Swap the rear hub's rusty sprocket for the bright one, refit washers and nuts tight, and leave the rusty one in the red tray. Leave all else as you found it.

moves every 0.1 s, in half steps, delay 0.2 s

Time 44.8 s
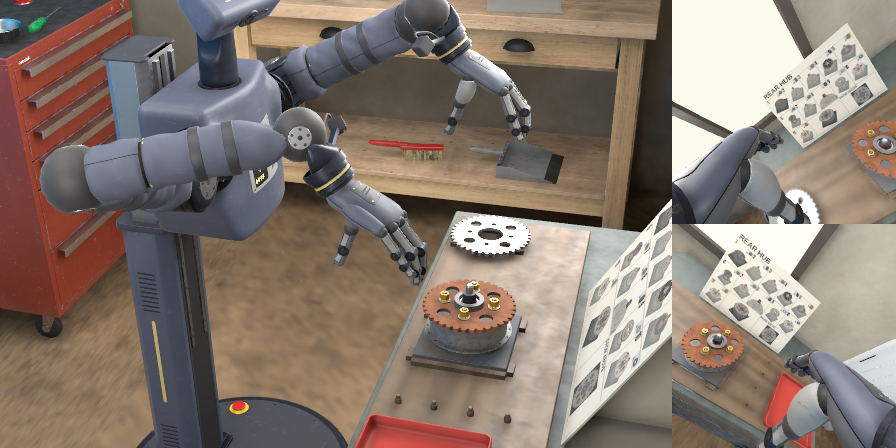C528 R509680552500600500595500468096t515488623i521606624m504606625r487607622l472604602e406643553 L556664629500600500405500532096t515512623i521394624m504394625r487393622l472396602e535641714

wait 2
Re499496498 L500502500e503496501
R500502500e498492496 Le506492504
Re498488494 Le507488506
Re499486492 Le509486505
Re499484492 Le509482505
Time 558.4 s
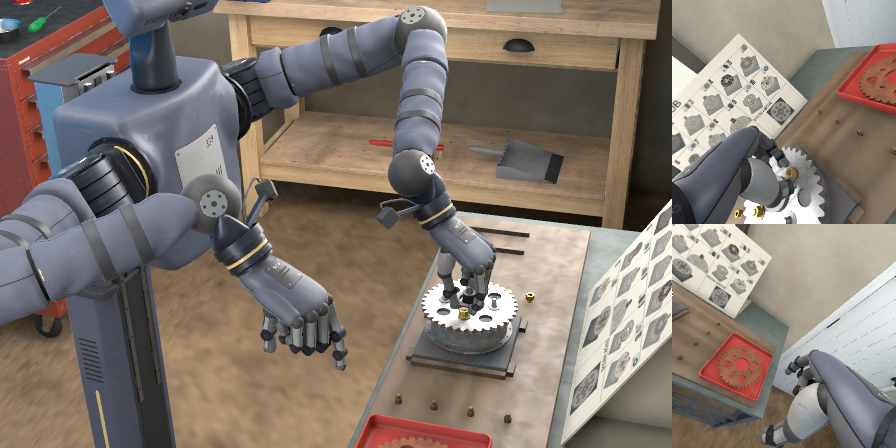C528 R484680502500600500591499458056t515499625i515595626m506544574r490540565l478539559e386648485 L542713575499600499405500532009t515470624i515437625m506455565r490460559l478459552e531631659

L500502500502424499500m500502505r500500503l501503504
L498500501502440499500m500501504r500500502l501502503
L498500501503460501500r500500502l501501503
L500500500501478502500r500500502
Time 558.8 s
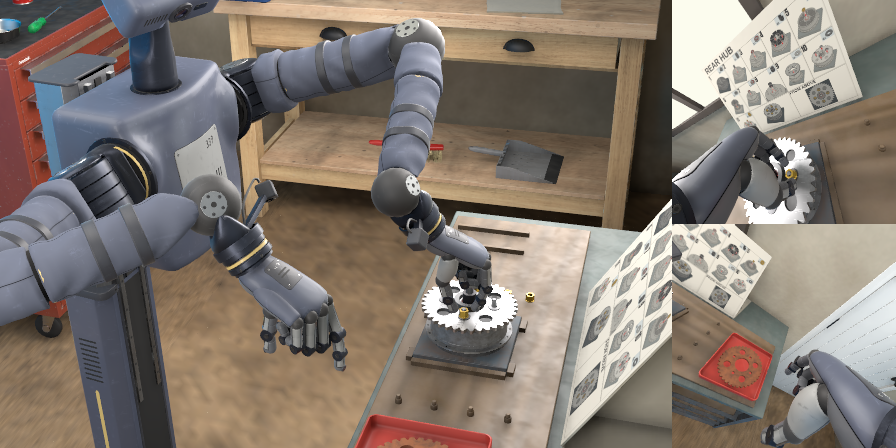C528 R484680502500600500591500458056t515499625i515595626m506544574r490540565l478539559e386649485 L542713575500600499402500480009t515470624i515436625m506458571r490460564l479462557e528633645

L501502502500492500500m500499502r500500502
Ll500499501
Lm500499502
hold
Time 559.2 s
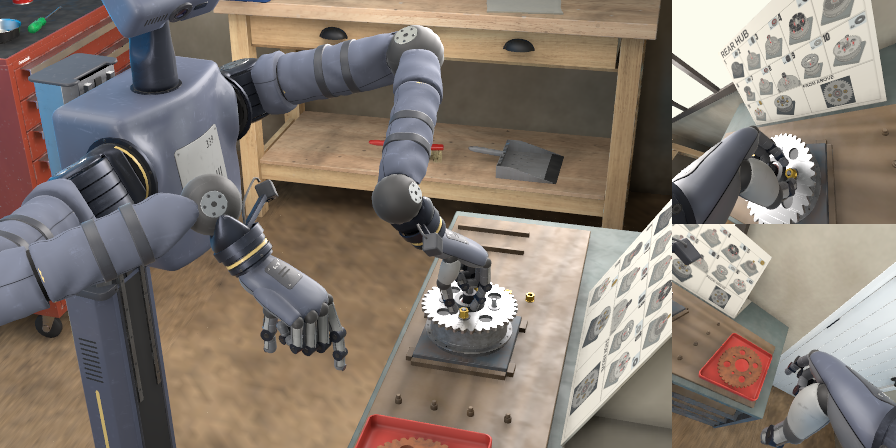C528 R484680502500600500591500458056t515499625i515595626m506544574r490540565l478539559e386649485 L542713575500600500403500474009t515470624i515436625m506457573r490460566l479461559e528634642

L499502498t500495500i500504500l500500501
L500508500
L498510501i500504500
Lt500496500i500505500
L500502500500502500500t500501500i500503500
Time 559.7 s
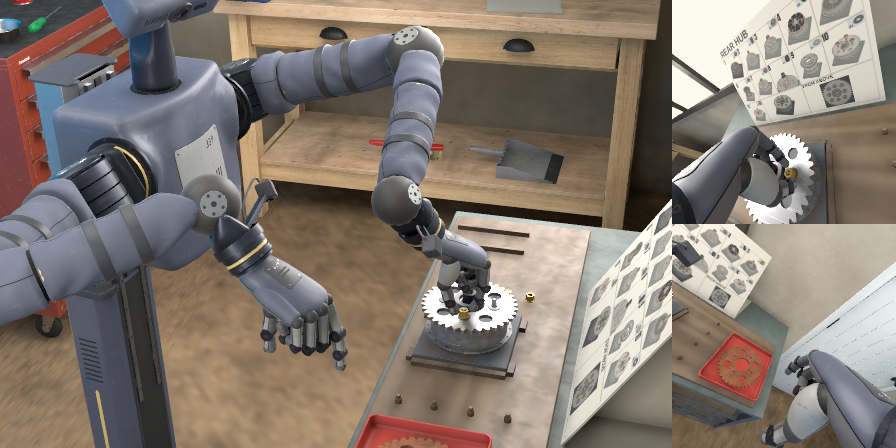C528 R484680502500600500591500458056t515499625i515595626m506544574r490540565l478539559e386649485 L542714575500600500403500474004t515467624i515440625m506457574r490460566l479461560e528634642

Lt501489496i502512496m500500499r500500499l500500499
L501502502500508500500t503476490i505523489m500500497r500500497l500500497e500492504
L500500500500520500500t505466484i507531483l501500497
L498500501500536500500m500500497r500500497e511504532
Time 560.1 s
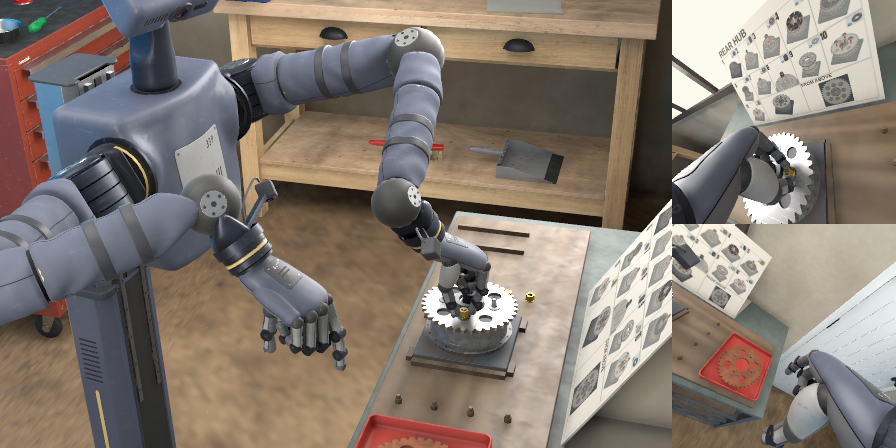C528 R484680502500600500591500458056t515499625i515595626m506544574r490540565l478539559e386649485 L542715575500600500403500477000t515465624i516442625m506456573r490460565l479461559e528634642

L498500501500552500500m500500497r500500497l501499497e520520552
L500498500500560500500t504468484m500500497
L500500500500564500500m500500497r500500497
L500500500498556501500m500500497r500500497l500500498e507494552
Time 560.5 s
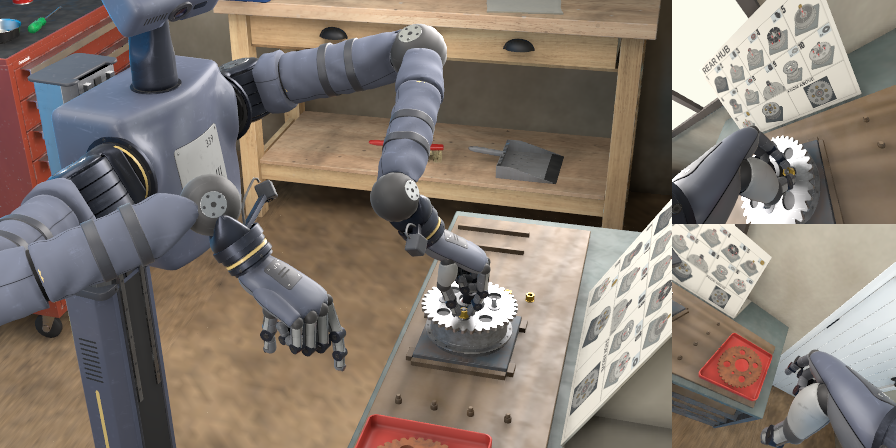C528 R484680502500600500591500458056t515499625i515595626m506544574r490540565l478539559e386649485 L542714575500600500401500513000t515464624i516443625m507456569r490460561l479460555e531636652

L500498500498542501500
L500498500500528500500m500500497r500499498l500500498
hold
Lm500500497r499499498l500499498
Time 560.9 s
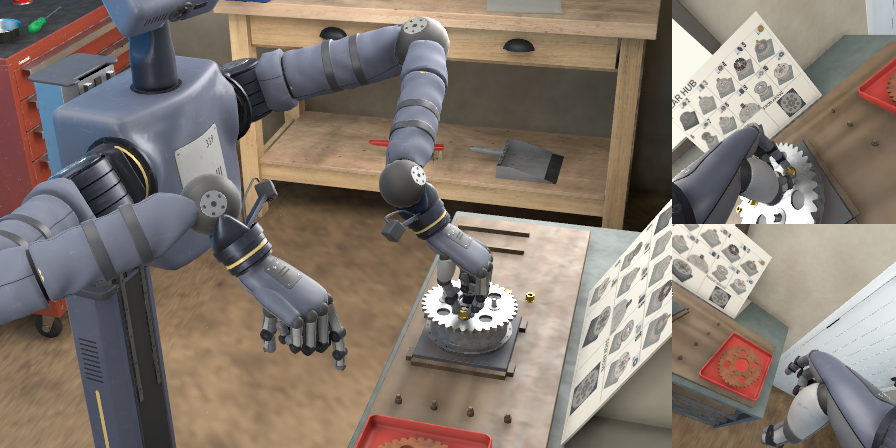C528 R484680502500600500591500458056t515499625i515595626m506544574r490540565l478539559e386649485 L542714575500600500410500543000t515464624i516443625m507456567r490460559l479460553e532635660

hold
hold
Li506530483m500499499r500498499l500499500
hold
hold
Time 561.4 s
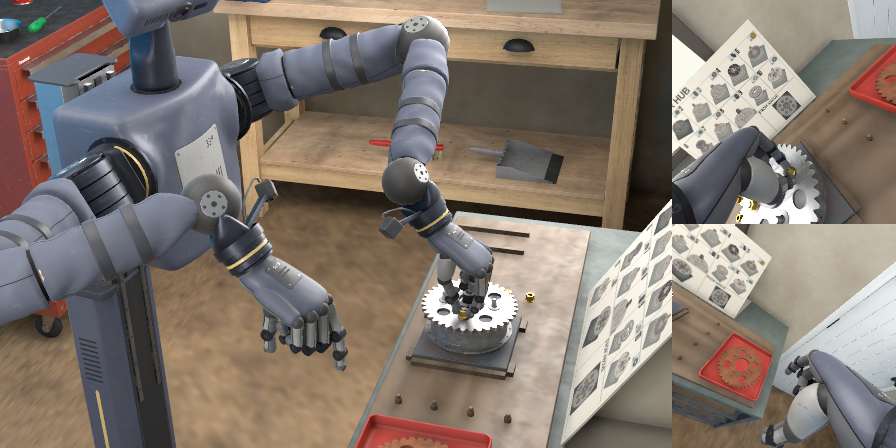C528 R484680502500600500591500458056t515499625i515595626m506544574r490540565l478539559e386649485 L542714575500600500411500545000t516464624i516443625m507456563r490459556l478459551e532635660

L499498498
hold
hold
L499490498t502483494i503516494
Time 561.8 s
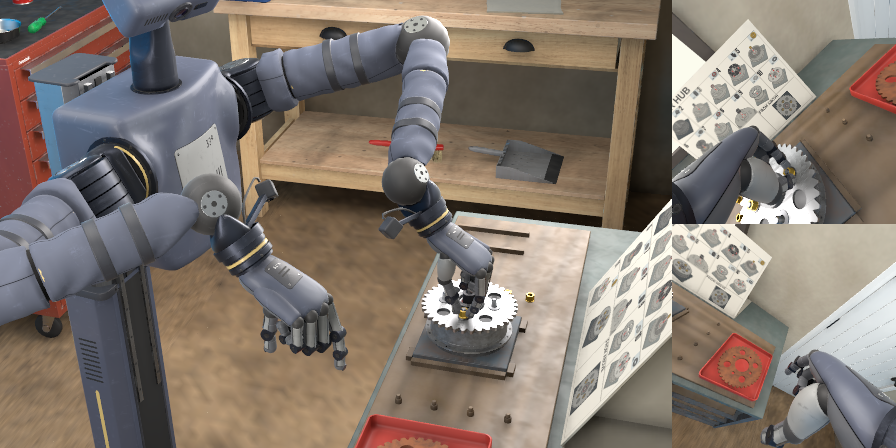C528 R484680502500600500591500458056t515499625i515595626m506544574r490540565l478539559e386649485 L542714575500600500411500545000t515464624i516443625m507455563r490457556l478458551e532635660

L497486499t500499500i500501500
L499486498t500502500i499499500
L497490499500498500500t500503500i499498500
L499498503500488500500t500504500i499496500
L501502502500480500500t500506500i499495500m500502503r500500503l501502502
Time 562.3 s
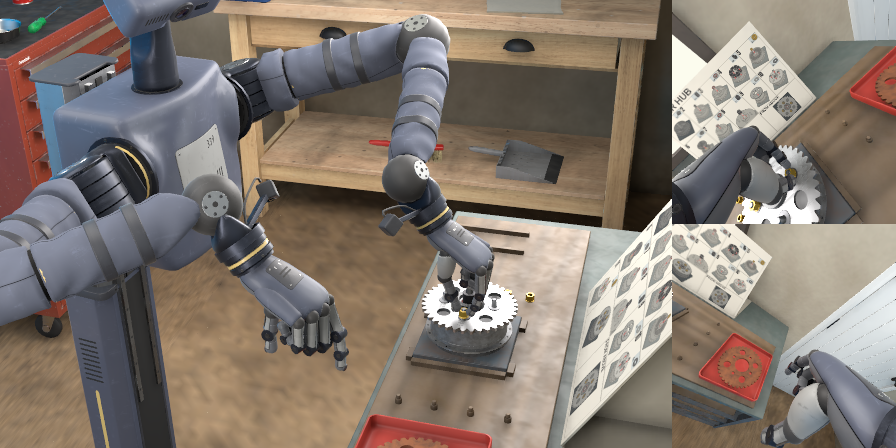C528 R484680502500600500591500458056t515499625i515595626m506544574r490540565l478539559e386649485 L542712574500600500411500545002t515465624i516442625m507455563r490457556l478458551e532634660

L500502500500482500500t500504500i499496500m500502505r500501504l501502503
L500502500500488500500m500501508r500502507l500502506
Ll500501505
L498500501500498500500i500499500m500500504r500499503
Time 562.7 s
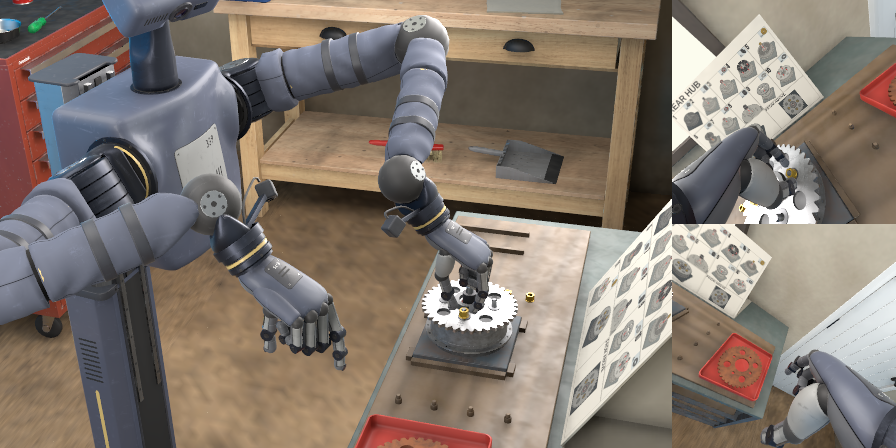C528 R484680502500600500591500458056t515499625i515595626m506544574r490540565l478539559e386649485 L542712574500600500406500533009t515471624i515436625m507457568r490459560l479460555e532634658

Lm499500502r500500502
Lm499500502r500500502l501500502
Lm500500502
Lm500500502
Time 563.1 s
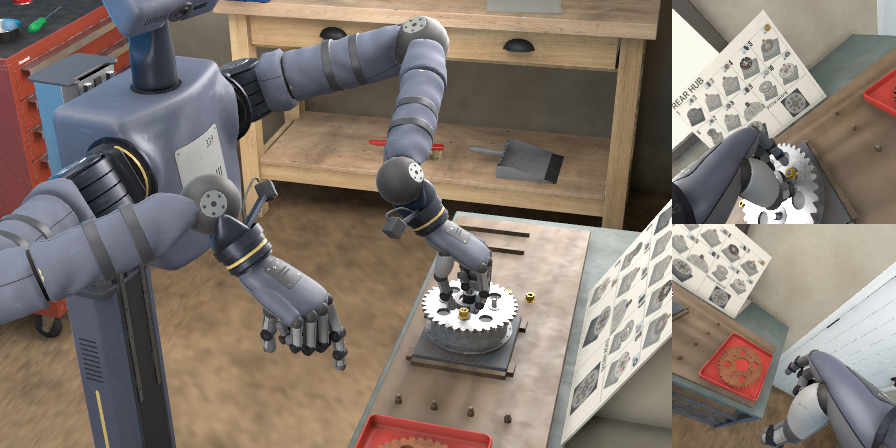C528 R484680502500600500591500458056t515499625i515595626m506544574r490540565l478539559e386649485 L542713574500600500405500532010t515471624i516435625m506457573r490459565l479461559e532634657

L501502502t500496500i500504500r500501501
L503508501
L502512499i500505500
L500506500500502500500t499497500i500505500
Lt499497500i500505500
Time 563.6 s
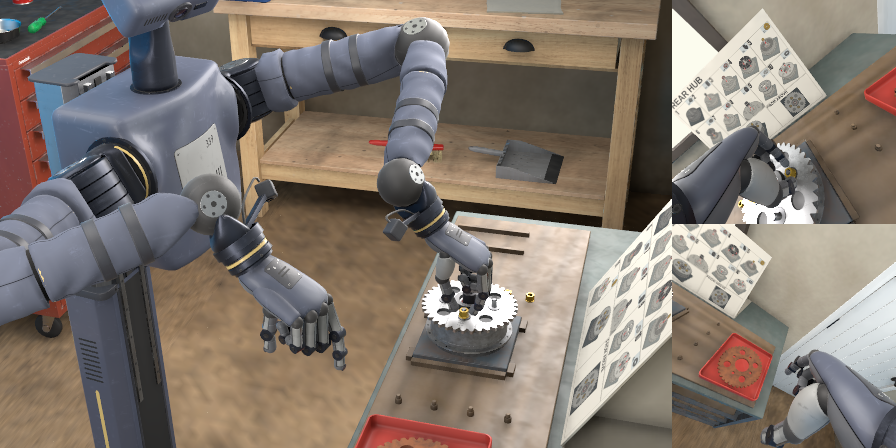C528 R484680502500600500591500458056t515499625i515595626m506544574r490540565l478539559e386649485 L542714574500600500405500533004t515467624i516439625m506457574r490460566l479461559e532635657

L500500500500502500500t500497500
L500500500500508500500t501495499i501507498
L500500500500520500500t502482494i503519492m500500498r500500498l500500498
L499500503500536500500t504471486i506530484m500500497r500500497e502496530
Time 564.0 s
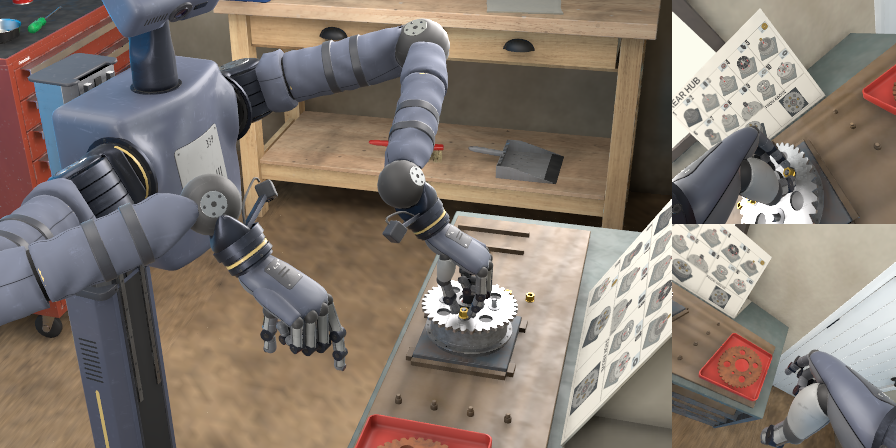C528 R484680502500600500591500458056t515499625i515595626m506544574r490540565l478539559e386649485 L542714574500600500407500536002t515466624i516441626m506457574r490460566l479461559e532636658

L499500503500552500500t504468484i507532482m500500497l501500497
L498498501500560500500t504467484i507532482m500500497r500500497
L498498501500562500500m500500497r500500497l501499497e501498543
L500498500498556501500t502468485m500500497
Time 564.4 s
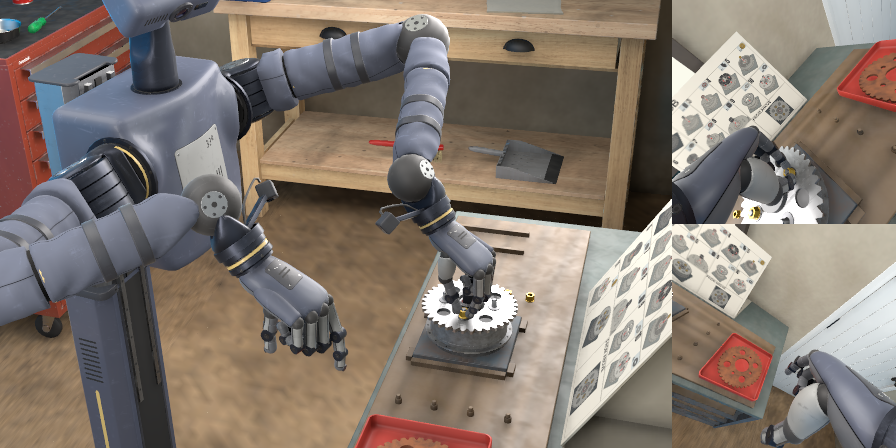C528 R484680502500600500591500458056t515499625i515595626m506544574r490540565l478539559e386649485 L542714575500600500429500570000t517464624i516443625m506457570r490460562l479461556e533636666

L498498501498544501500m500500497r500500497l500500498
L498498501500528500500m500500497l500500498
L499498498500512500500t500469484i507533482m500500497r500499497l500500498
hold
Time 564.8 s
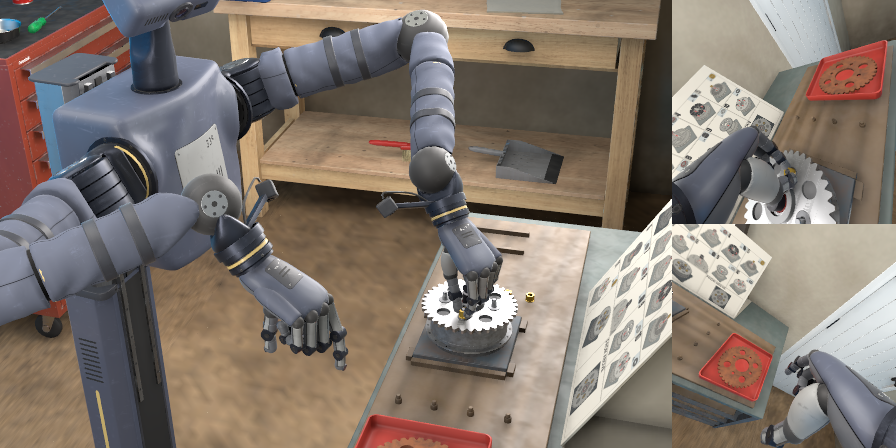C528 R484680502500600500591500458056t515499625i515595626m506544574r490540565l478539559e386649485 L542714575500600500450500587000t519464624i516443625m506456567r490460559l479460554e532636671

Lt499468484m500500497l500499498
Lm500499498r499499499
L497494499t498483494i503518493m500500499l500499500
L497488499t500499500i500500501m500500502r500500501l500501501
L497486499t500502500i500499500l500501501
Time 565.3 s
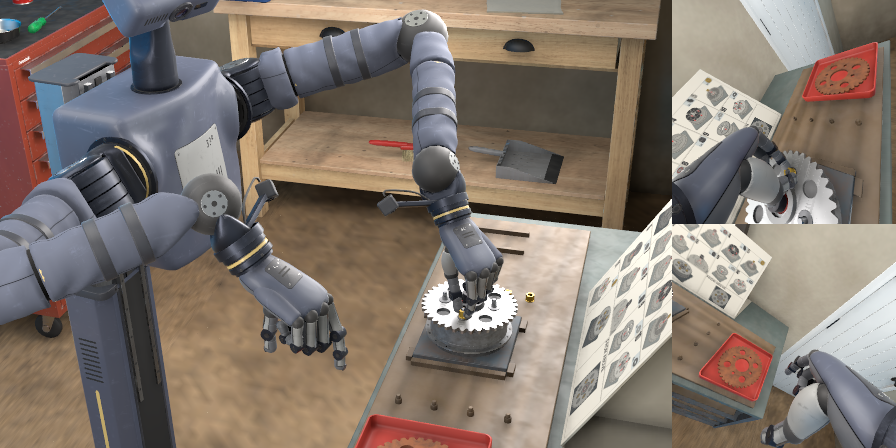C528 R484680502500600500591500458056t515499625i515595626m506544574r490540565l478539559e386649485 L542714575500600500451500587000t519464624i516443625m506456564r490459557l479459551e532636671

Lt500502499i500498499m500500501
L501498502500486500500t500503500i499497499
L501502502501464502500t499505500i499494500m500500502r500500502l501500502e499494483
L500502500503440501500t498504500i499495500r500500503l501502503
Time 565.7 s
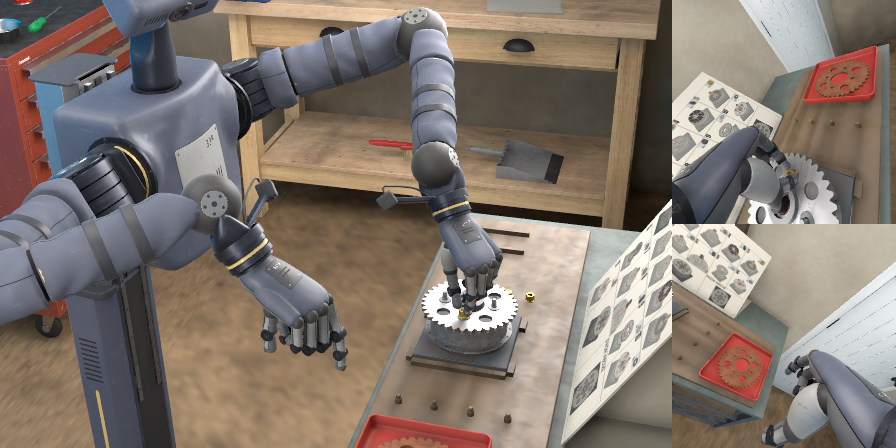C528 R483680502500600500591499458056t515499625i515595626m506544574r490540565l478539559e386649485 L542712574500600499448501585003t519467624i516441625m507456566r490459558l478460552e532635671

L500500500502418499500t497503500m500502504r500500504l500501505
L500500500500404500500i500498500m500502504r500500504e493494427
L499500498500400500500m500501504
L500500500502408499500r500500502l501500502
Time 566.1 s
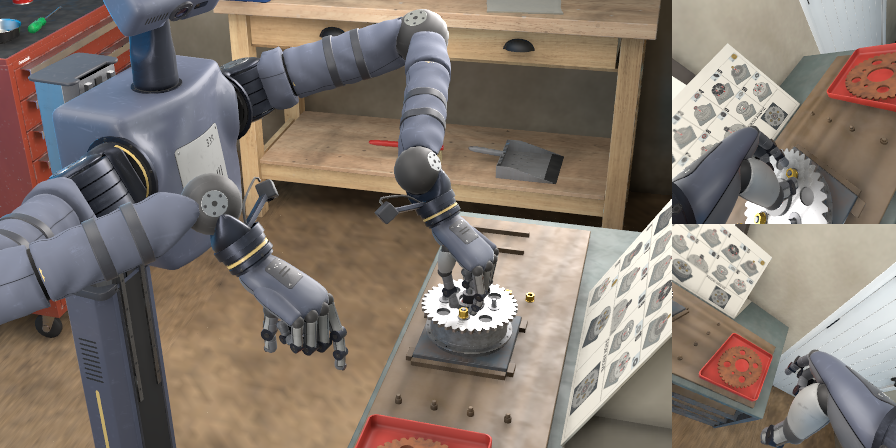C528 R484680502500600500591500458056t515499625i515595626m506544574r490540565l478539559e386649485 L542712575499600500415499552009t516471624i515436625m507457569r490459562l479462556e532634660

L500502500502420499500m500500502r500500502e487504427
L500502500502438499500m500499502
L499500503502460499500
L499500503502478499500r500501501
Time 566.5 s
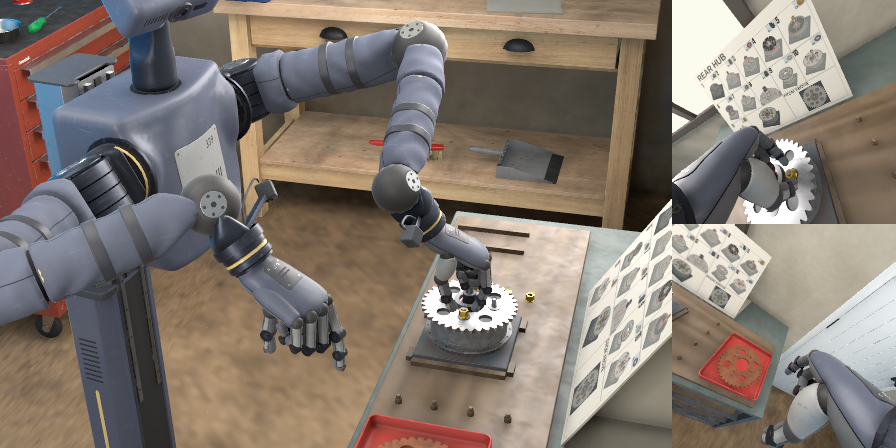C528 R484680502500600500591500458056t515499625i515595626m506544574r490540565l478539559e386648485 L542712574500600499401500486010t516471624i515435625m507458572r491459565l479462559e529634645

Lm499499501
L500500500501498502500
hold
L500500500500500500500
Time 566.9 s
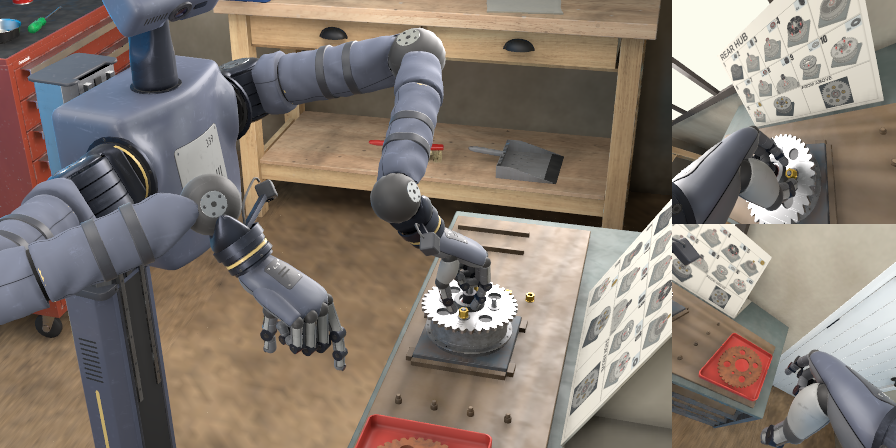C528 R484680502500600500591500458056t515499625i515595626m506544574r490540565l478539559e386648485 L542712575500600500403500476010t516471624i515435625m506457574r491460566l479462559e529635643

L500504500t499496500i500504500
L498510501
L498512501500502500500i500505500
Lt500497500i500505500
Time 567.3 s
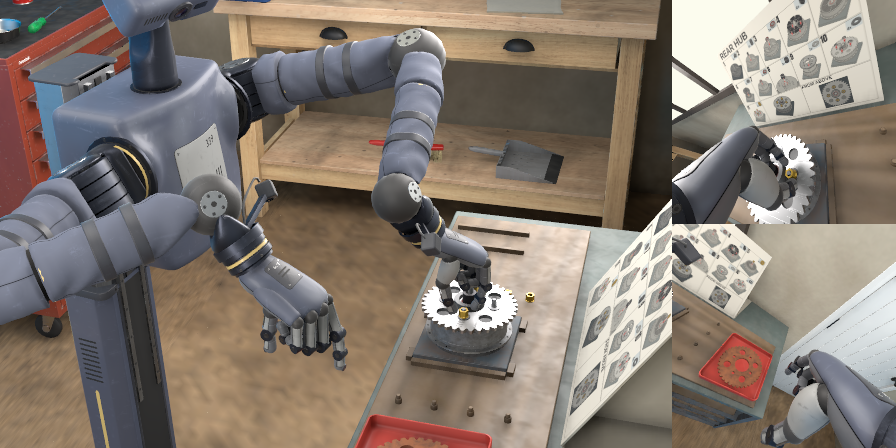C528 R484680502500600500591500458056t515499625i515595626m506544574r490540565l478539559e386648485 L542713574500600500403500476008t515470624i515437625m506457574r491460566l479462559e529636643

Lt500497500i500505500
L501500502500502500500i500499500
L500500500500508500500t500497500i500499499
L500500500500520500500t501490497i502514496m500500499r499500499l500499500
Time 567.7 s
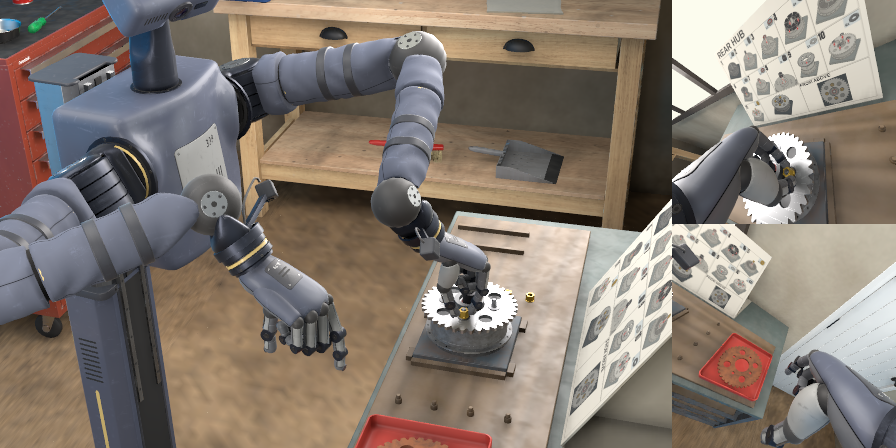C528 R484680502500600500591500458056t515499625i515595626m506544574r490540565l478539559e386648485 L542714575500600500403500477003t515466624i516440626m506456574r491460566l479462559e529636643

L501500502500536500500t503478491i505527489m500500497r500500497l500499498
L501498502500552500500t504469485i507535482e507488543
L500500500500560500500t503469484m500500497r500500497l501500497
L497498499498564501500t501468484m500500497r500500497l501500498
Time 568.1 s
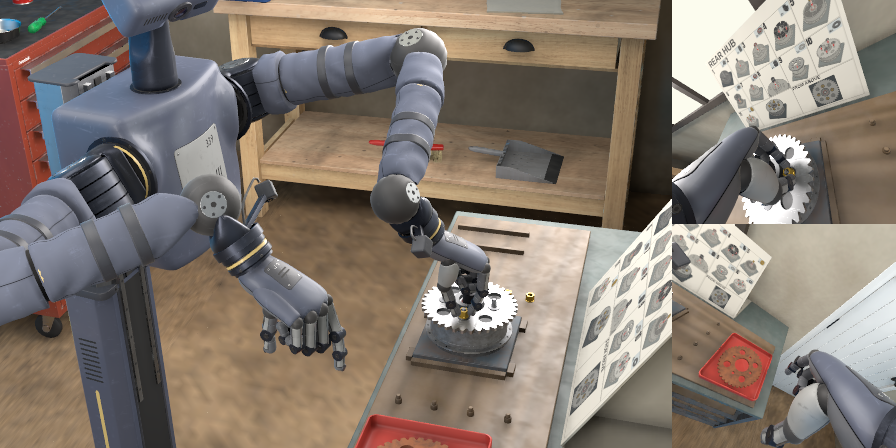C528 R484680502500600500591500458056t515499625i515595626m506544574r490540565l478539559e386649485 L542714575500600500400500497000t516465624i516442626m506456572r490460564l479461558e530635649

L499498498498556501500i507534482m500500497r500500497l501500498e508498551
L499498498500544500500t500469485m500500497r500500497l500500498
L497498499500528500500
L497500499498512501500t498469485i507534481m500500497r500500497l500500498
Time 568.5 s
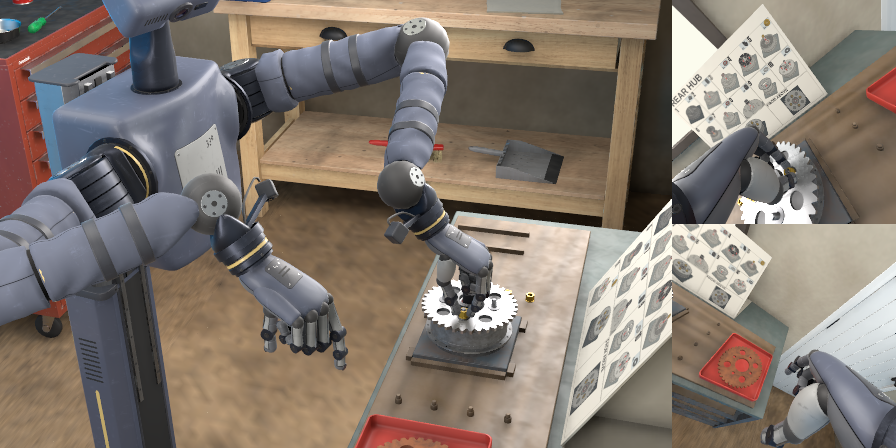C528 R484680502500600500591500458056t515499625i515595626m506544574r490540565l478539559e386648485 L542714575500600501409500542000t520464624i516442626m506456569r491460561l479461555e532634659

hold
Lm500500497r500499498l500499498
Lt500479489i506529483m500500497
hold
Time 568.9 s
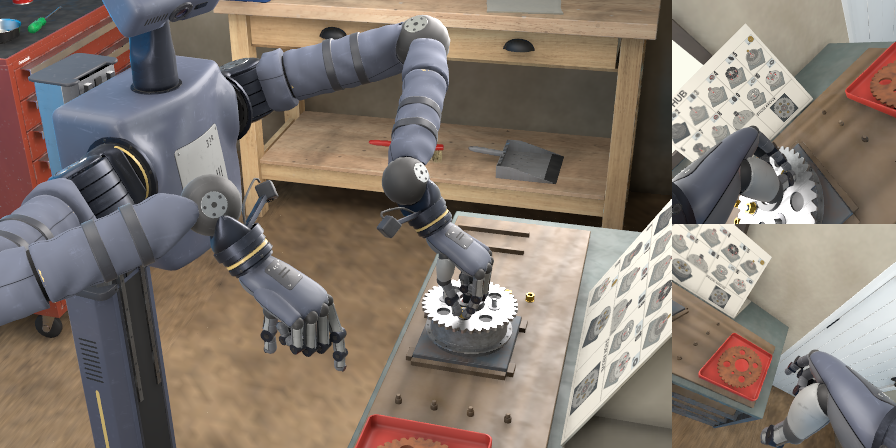C528 R483681501500600500591500458056t515499625i515595626m506544574r490540565l478539559e386648485 L542714573500600500412500547000t520453620i517448624m506456566r491460558l479461553e532635660

L503498512t498483491i505527485m500500499
L500492511t496498499i502512494m500501503r499500503l500500503
L500488511t494514504i499494500m500501507r499500507l500501504
L499492509t493520505i498488501m500501506l500501507
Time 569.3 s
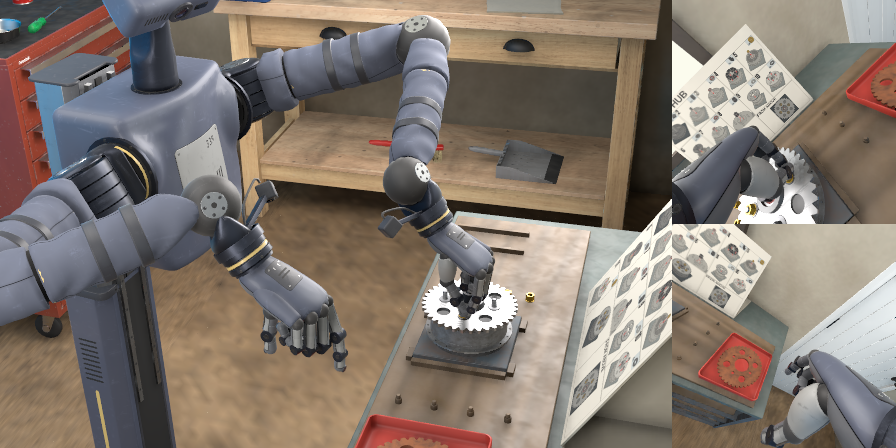C528 R484681501500600500591500458056t515499625i515595626m506544574r490540565l478539559e386648485 L542714573500600499412500547000t522451620i517448624m506456564r491460557l479460552e532634661

L500500506500484500500e496492484
L501502502500458500500t497512502i499492501m500500502r500500502
L500500496502440499500t499504500m500500502r500500502
L498500496502432499500m500500502
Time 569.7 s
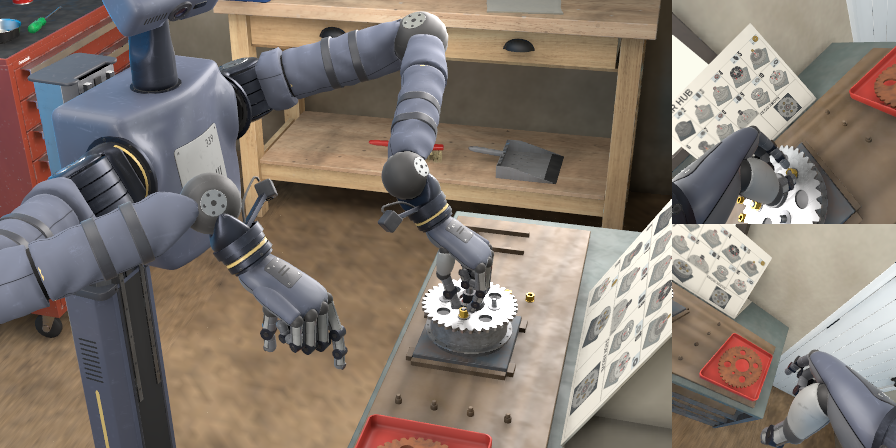C528 R484680502500600500591500458056t515499625i515595626m506544574r490540565l478539559e387649485 L542713575500600499406500534009t515470624i515436625m506457571r490460565l478461559e531633658

L500500500500440500500m500500502e489504444
L501500502500456500500m500500502
L501498502500474500500
hold
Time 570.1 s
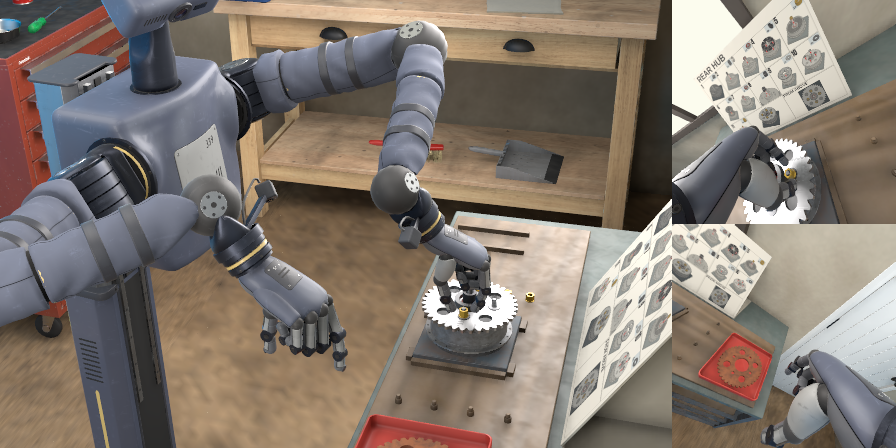C528 R484680502500600500591500458056t515499625i515595626m506544574r490540565l478539559e386648485 L542712574500600500400500495010t515471624i515435625m506457573r490460566l478461559e529634647

hold
hold
hold
hold
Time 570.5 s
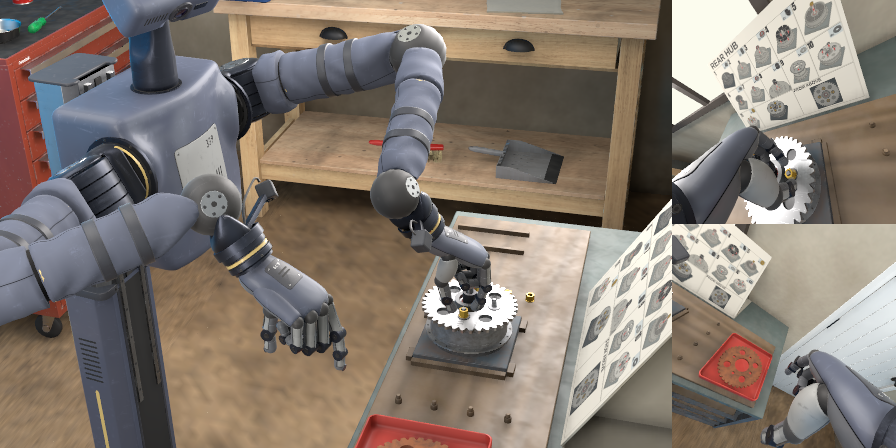C528 R484680502500600500591500458056t515499625i515595626m506544574r490540565l478539559e386648485 L542712575500600500401500488011t515471624i515435625m506457574r490460566l478461559e529634646

L501502502
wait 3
L500506500t500496500i500505500
L501512502
L501510502500502500500t500496500i500505500
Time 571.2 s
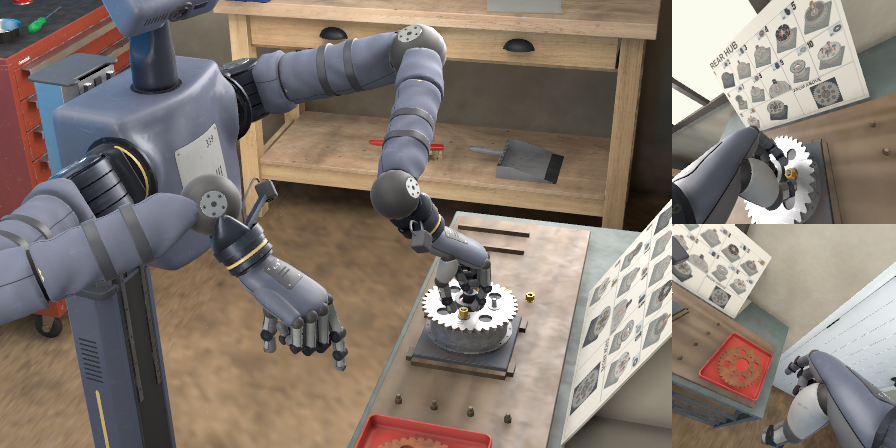C528 R484680502500600500591500458056t515499625i515595626m506544574r490540565l478539559e386649485 L542713575500600500401500488010t515471624i515436626m506457574r490460566l478461559e529635646

Lt500496500i501506500
Li501505500
L498500501500504500500t500501500i501506500
L498500501500514500500t501489496i502512495m500500499r500500499l501500499
